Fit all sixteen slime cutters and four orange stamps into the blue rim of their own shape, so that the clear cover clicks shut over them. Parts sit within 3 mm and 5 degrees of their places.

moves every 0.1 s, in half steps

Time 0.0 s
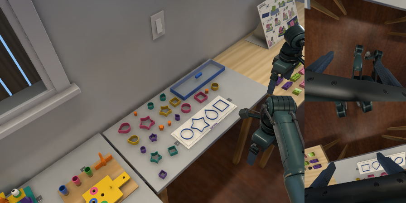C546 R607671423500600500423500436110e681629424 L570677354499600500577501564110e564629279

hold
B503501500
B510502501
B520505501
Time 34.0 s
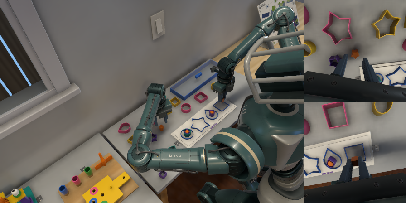C546 R564725462500600500575500566017e625636491 L485727432500600500594500535039e469686360

L500500500500498500500
R500500500500502502500
hold
R502500500500500500500
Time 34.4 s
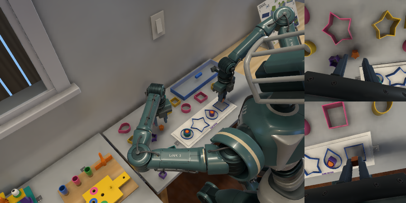C546 R564725462500600500575500566017e625636491 L485727432500600500594500535039e469686360

L500502500
R500504502 L502512500500502500500
R500510502 L504522501
R500516502 L502530500500502500500
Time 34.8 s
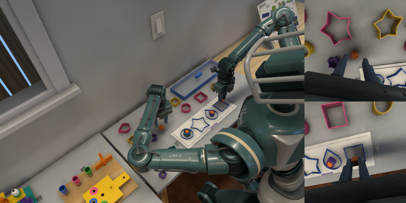C546 R564726462500600500575500566017e625637491 L485730432500600500594500535039e469687360

R500520500 L500532500
R500526498 L500526500
R500530500 L500518500500500500483
R500524500
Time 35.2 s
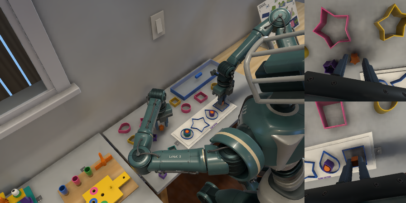C546 R564732462500600500575500566017e622639492 L485736432500600500594500534037e469690359

R500516500
R502508500e499510506
hold
R500500500
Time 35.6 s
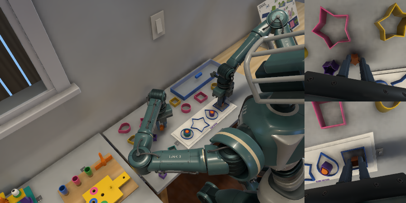C546 R564734462500600500575500566017e621641493 L485736432500600500594500534024e469690359

L500500500500500500496
hold
hold
R500500500500500500510 L500490500
R500498500 L500476500
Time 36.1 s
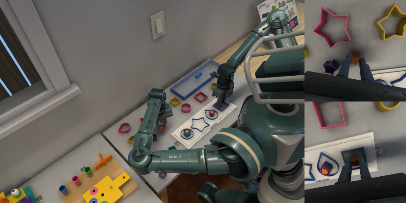C546 R564734462500600500575500566024e621641493 L485734432500600500594500534024e469690359

R500496500 L502456500502506500500
R500490500 L510440501500512500500
R500472502 L544448502500520500500
R499456510 L578466502500528500500
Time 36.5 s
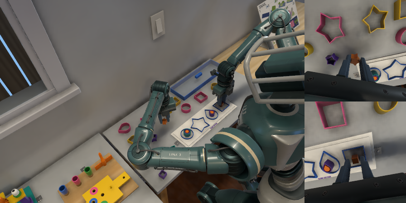C546 R564729462500600500575500566027e623640493 L492724432500600500597500523024e469686362

R499456540 L598484503500532500500
R496466576500500500532 L602494503500532500500e510492550
R497482598e542532519 L604500503500532500500e512480552
R498498607e535546527 L605500501500532498500e515474556
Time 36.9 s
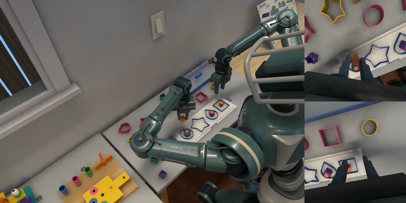C546 R564723479500600500575500566044e632642495 L514722433499600500600501498024e471683372

R497512604e521546523 L597504500498530498500e519484559
R496520596e513548522 L587510501498528498500
R499520570e506540517 L562512502500520498500
R501516542 L538510501500512500500
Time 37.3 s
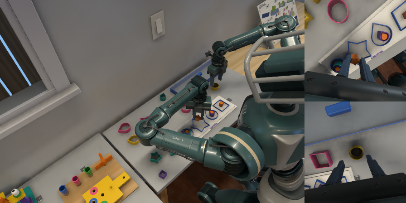C546 R563727498500600499575500566059e636652500 L531724433500600500598500480024e475681384

R498508518 L518506498500506500500
R499504506
hold
R500500500
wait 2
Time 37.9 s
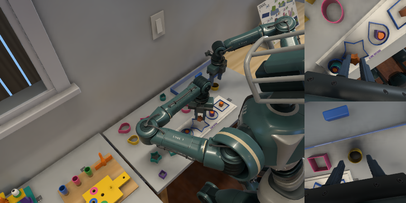C546 R563728499500600500575500566059e636653500 L532725433500600500598500478024e476682386

hold
L498500500
hold
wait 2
R500512500 L500506500
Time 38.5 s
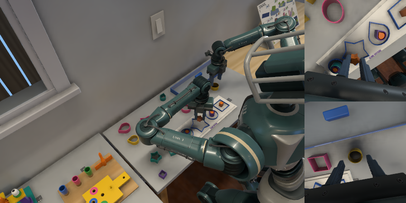C546 R563727499500600500575500566059e636653500 L532725433500600500598500479024e476682385

R498524500 L500510500
R498532500 L500516500
R500532500 L500520500
R500526500 L500526500
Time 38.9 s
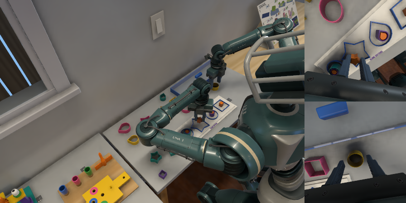C546 R563733499500600500575500566059e634656501 L532727433500600500598500479024e476684385

R500516500500500500482 L502530500
R500508500 L500526500
L500516500
L500508500
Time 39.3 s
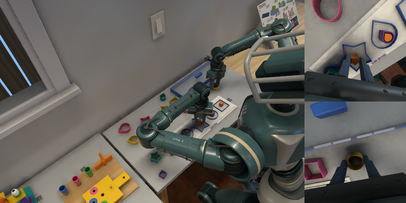C546 R563736499500600500575500566044e634656501 L532733433500600500598500479024e476687385

hold
hold
R500500500500500500496
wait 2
R500490500 L500500500500500500510
R500476500
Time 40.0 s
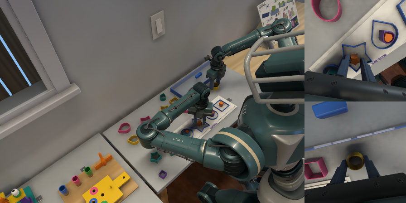C546 R563734499500600500575500566044e634656501 L532734433500600500598500478033e476687385

R498454500 L500498500
R495442491 L500490500
R479448463 L500472500
R460464432e455468486 L492458497500502500500
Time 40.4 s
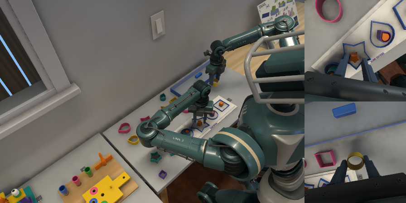C546 R559724494500600500575500566044e634652500 L532729433500600500598500478034e476685385

R450484417e438470484 L461458489500510500500
R447494413e431478485 L428466481500518500519
R445500410e428482483 L406480476500522500500
R447502413 L399494473500524500500
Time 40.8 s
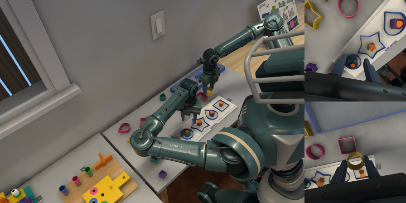C546 R548722474500600500575500566044e619646496 L516723429500600500594500465049e471682373

R447500413 L397500471500526500500
R447498413 L397502471500526500500
R447500411 L395502470500526500500
R447500411 L395502470500526500500
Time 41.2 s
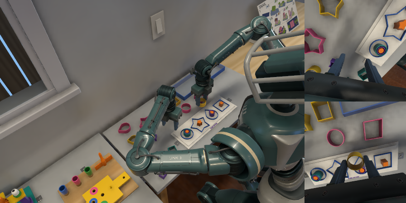C546 R536722454500600500575500566044e602644489 L493723422501600500585499448053e468683354

R447500413 L403510473502526502500
R447500413e426494444 L412520477502524502500
R447500413 L436520482500516502500
R447500413 L461514489500510502500
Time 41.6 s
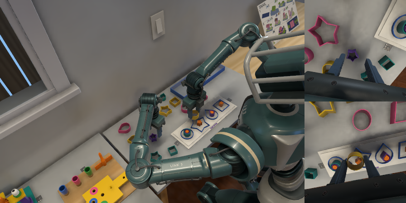C546 R525722435501600500575500566044e585643477 L476727417500600500577500436053e469684344

R450504417 L482508496
R455508426
R467510445 L500500500500500500500
R480510469
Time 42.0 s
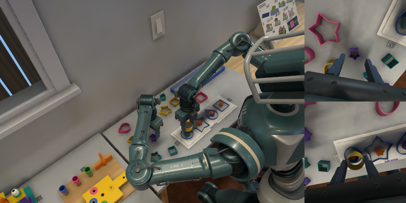C546 R516724420501600500575500566044e574646465 L475728416500600500576500434053e469685343

R492506487
hold
hold
hold
hold
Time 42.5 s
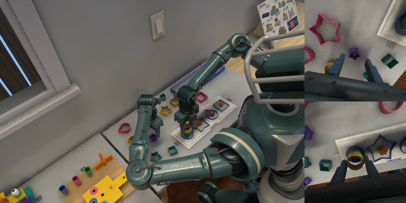C546 R516725419500600500575500566044e572647464 L475727417500600500576500434053e469685343

R500504500 L500512500
R502510500 L500524500
R502518500 L500532500e501504496
R500522500 L500532500
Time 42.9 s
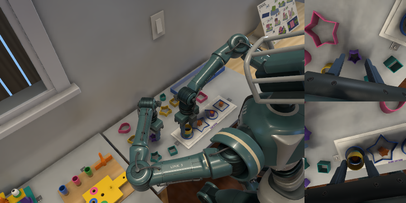C546 R516727419500600500575500566044e572648464 L475733417500600500576500435053e469686342

R500528498 L500526500
R500530498 L500516500500500500481
R500526500 L500508500
R500518502
